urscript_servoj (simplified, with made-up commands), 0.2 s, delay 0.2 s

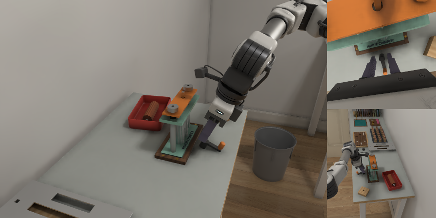R joints 40 103 -89 128 -101 80 84, 663 172 49, 38 5 -92, 14 -99 0, 32. Torso joints 531. Base. Camera 449 726 451, 46 -74 -49, -86 -51 -2
servoj([0.6925, 1.8023, -1.5517, 2.2387, -1.7675, 1.3880, 1.4601])
rq_move(181)
set_torso([0.531])
set_base([0.000, 0.000, 0.0000])

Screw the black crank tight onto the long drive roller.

servoj([0.6810, 1.7759, -1.6067, 2.2428, -1.8248, 1.3676, 1.4813])
set_base([0.000, 0.000, 0.0001])
